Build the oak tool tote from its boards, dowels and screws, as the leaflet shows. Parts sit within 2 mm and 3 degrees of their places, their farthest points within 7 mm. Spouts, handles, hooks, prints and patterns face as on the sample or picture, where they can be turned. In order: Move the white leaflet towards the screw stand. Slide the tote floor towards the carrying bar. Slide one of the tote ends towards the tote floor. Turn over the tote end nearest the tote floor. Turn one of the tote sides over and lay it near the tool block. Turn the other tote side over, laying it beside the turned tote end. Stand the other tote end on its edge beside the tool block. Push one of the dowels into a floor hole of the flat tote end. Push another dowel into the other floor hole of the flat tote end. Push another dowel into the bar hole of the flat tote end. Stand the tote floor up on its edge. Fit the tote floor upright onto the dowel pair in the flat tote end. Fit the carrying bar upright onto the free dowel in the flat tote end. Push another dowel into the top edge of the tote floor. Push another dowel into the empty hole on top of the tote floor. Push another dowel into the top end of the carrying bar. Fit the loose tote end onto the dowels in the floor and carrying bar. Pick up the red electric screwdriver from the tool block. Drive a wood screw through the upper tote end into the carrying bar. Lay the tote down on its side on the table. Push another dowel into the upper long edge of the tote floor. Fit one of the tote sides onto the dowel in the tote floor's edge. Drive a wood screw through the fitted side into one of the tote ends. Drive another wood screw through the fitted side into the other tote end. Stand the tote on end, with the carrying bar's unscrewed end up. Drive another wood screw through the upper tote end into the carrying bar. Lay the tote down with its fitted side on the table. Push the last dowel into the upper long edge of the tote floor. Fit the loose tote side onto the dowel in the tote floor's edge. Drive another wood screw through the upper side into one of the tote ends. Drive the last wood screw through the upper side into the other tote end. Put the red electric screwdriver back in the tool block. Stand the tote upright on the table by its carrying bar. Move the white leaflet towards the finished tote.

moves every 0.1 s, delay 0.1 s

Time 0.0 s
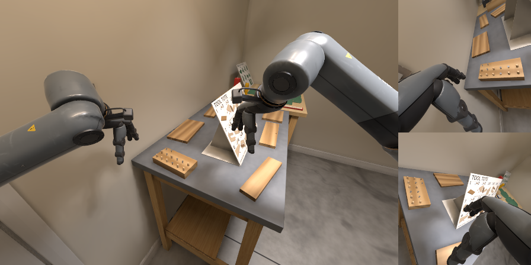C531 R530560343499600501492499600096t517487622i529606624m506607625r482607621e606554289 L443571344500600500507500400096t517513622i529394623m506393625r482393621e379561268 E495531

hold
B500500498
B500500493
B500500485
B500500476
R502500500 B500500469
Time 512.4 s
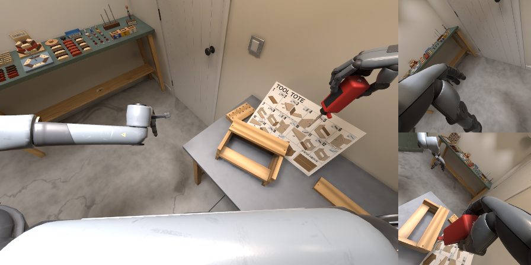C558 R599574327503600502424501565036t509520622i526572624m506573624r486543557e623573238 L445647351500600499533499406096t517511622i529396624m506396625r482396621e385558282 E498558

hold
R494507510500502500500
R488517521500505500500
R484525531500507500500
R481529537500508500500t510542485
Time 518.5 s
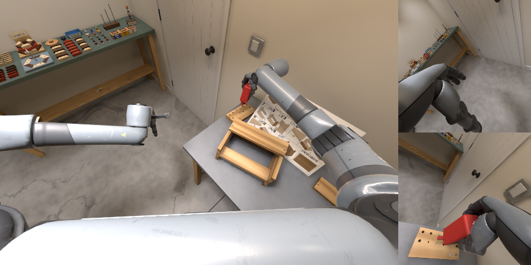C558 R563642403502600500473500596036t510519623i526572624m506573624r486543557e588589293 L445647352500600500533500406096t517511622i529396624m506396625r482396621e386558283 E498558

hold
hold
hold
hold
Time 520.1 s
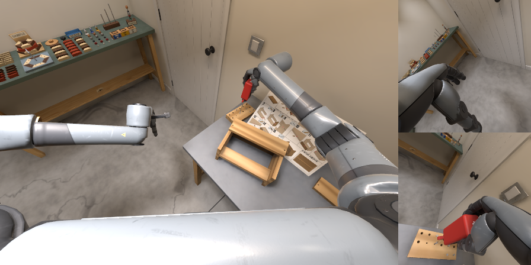C558 R563635403502600500473501596036t510519623i526572624m506573624r486543557e589587293 L445647351500600500533499406096t517511622i529396624m506396625r482396621e385558283 E498558

R500491500
hold
hold
hold
hold
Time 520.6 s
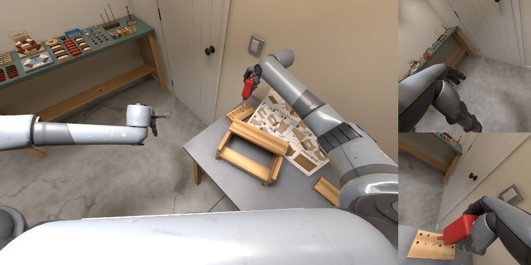C558 R563632403502600500473501596036t510519623i526572624m506573624r486543557e590586293 L445647351500600499533499406096t517511622i529396624m506396625r482396621e385558282 E498558

hold
R501485495
R503471491500498500500
R507462485501497500500
R508461480500496500500
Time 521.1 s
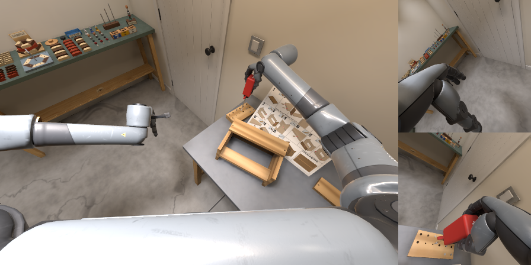C558 R563627401502600500472501596036t510519623i526572624m506573624r486543557e593585291 L445647351500600499533499406096t517511622i529396624m506396625r482396621e385558282 E498558

R509460478500496500500
R508460479500496500500
R508460479500495500500
R509461478499495500500
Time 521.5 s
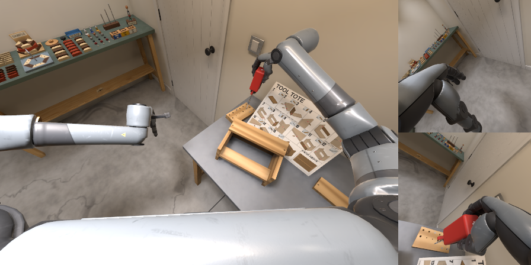C558 R567610393502600501467500594036t510519623i526572624m506573624r486543557e601581286 L445647351500600499533499406096t517511622i529396624m506396625r482396621e385558283 E498558

R510464474499495500500
R512469470500494500500
R515478465500493500500e522489474
R517486461499492500500e523490468
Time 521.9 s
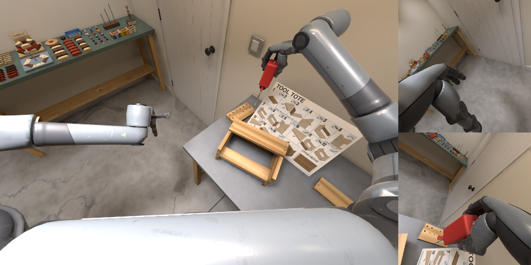C558 R571596382502600501459500591036t510519623i526572624m506573624r486543557e609576279 L445647351500600499533499406096t517511622i529396624m506396625r482396621e386558282 E498558

R517492459499491501500
R517497459499491501500
R517499459499491500500
R516499458499491500500
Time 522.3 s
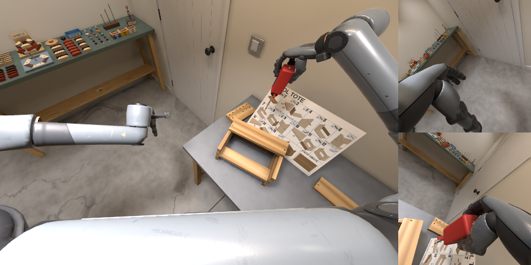C558 R578592366502600501448500586036t510519623i526572624m506573624r486543557e618573265 L445647351500600499533499406096t517511622i529396624m506396625r482396621e385558282 E498558

R516500458500492500500
R517503459500492500500
R518507459499491500500
R517510460499491500500
